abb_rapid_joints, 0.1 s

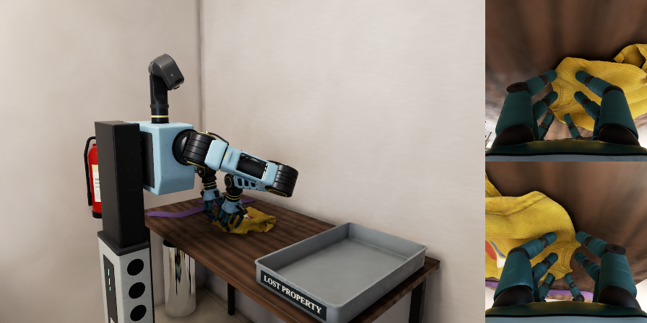R joints 65 39 -98 122 57 -66 -93, 338 -34 30, 7 26 -96, -100 0 -7, 26, tips 19 -21 131, 19 21 131, -19 21 131, -19 -21 131. L joints 66 49 -97 123 -119 63 77, 356 85 30, 7 -26 -96, 100 0 7, 25, tips 18 21 131, 19 -21 131, -19 -21 131, -19 21 131. Torso joints 738. Base. Camera -483 -1104 562, 63 75 -18, 77 -64 0
T_ROB_R: MoveAbsJ [64.8,39.2,-97.8,121.9,56.9,-65.9,-93.2], vmax, fine, tool0;
T_ROB_R: g_MoveTo 25.9;
T_ROB_R: Set_thumb [18.5,-21.0,131.1];
T_ROB_R: Set_index [18.6,21.1,131.4];
T_ROB_R: Set_middle [-18.6,21.1,131.0];
T_ROB_R: Set_ring [-18.6,-21.1,131.1];
T_ROB_L: MoveAbsJ [65.5,48.8,-97.1,122.5,-118.6,62.7,77.4], vmax, fine, tool0;
T_ROB_L: g_MoveTo 25.5;
T_ROB_L: Set_thumb [18.2,20.8,131.3];
T_ROB_L: Set_index [18.6,-20.8,131.5];
T_ROB_L: Set_middle [-18.6,-20.9,130.8];
T_ROB_L: Set_ring [-18.6,21.1,130.9];
Set_torso [737.8];
Set_base [0.0,0.0,0.0];

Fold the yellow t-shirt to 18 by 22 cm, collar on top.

T_ROB_R: MoveAbsJ [64.4,38.9,-98.1,121.4,56.4,-65.5,-93.2], vmax, fine, tool0;
T_ROB_R: Set_thumb [18.5,-21.1,131.1];
T_ROB_R: Set_index [18.6,20.3,131.3];
T_ROB_R: Set_middle [-18.6,20.9,130.5];
T_ROB_R: Set_ring [-18.6,-21.2,131.0];
T_ROB_L: MoveAbsJ [65.0,48.9,-97.3,122.1,-119.0,62.0,77.2], vmax, fine, tool0;
T_ROB_L: g_MoveTo 25.4;
T_ROB_L: Set_thumb [18.1,20.9,131.3];
T_ROB_L: Set_index [18.6,-20.1,131.4];
T_ROB_L: Set_middle [-18.6,-20.1,130.7];
T_ROB_L: Set_ring [-18.6,20.9,131.1];
Set_base [0.0,-0.1,0.0];
